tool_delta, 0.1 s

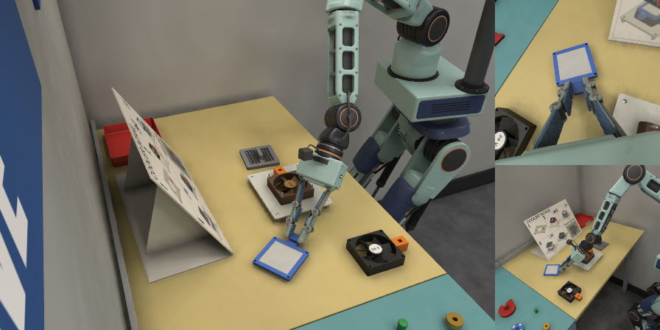R 101 708 742, -39 73 -56, -82 0 57, 21. Base. Camera 741, -1 57 82, 100 2 0

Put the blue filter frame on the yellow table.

R494499506500500500480 B500500500
